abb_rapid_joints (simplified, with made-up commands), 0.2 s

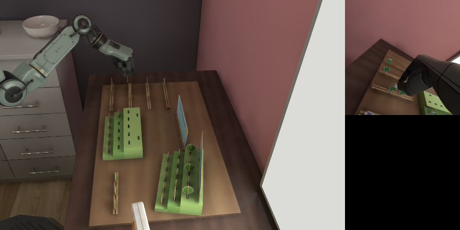R joints 6 19 98 -34 -87 47, 668 -168 115, 10 -10 -99, 50 -86 13, 0, tips 20 49 148, 23 64 150, 8 52 81, -14 49 72. Torso joints 719. Base. Camera -143 -947 797, 65 43 -63, 58 -82 3
MoveAbsJ [5.9,19.4,98.3,-33.5,-87.0,47.1], v10, fine, tool0;
g_MoveTo 0.0;
Set_thumb [19.6,48.7,147.9];
Set_index [22.7,64.2,149.6];
Set_middle [8.3,51.7,80.9];
Set_ring [-13.5,49.3,71.7];
Set_torso [719.3];
Set_base [0.0,0.0,0.0];

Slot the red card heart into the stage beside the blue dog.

MoveAbsJ [10.2,14.5,106.0,-31.3,-87.5,42.3], v300, fine, tool0;
Set_thumb [21.4,58.8,143.7];
Set_index [24.1,53.7,145.5];
Set_middle [8.3,51.6,77.8];
Set_ring [-13.5,49.8,69.4];
Set_base [0.1,0.0,0.0];
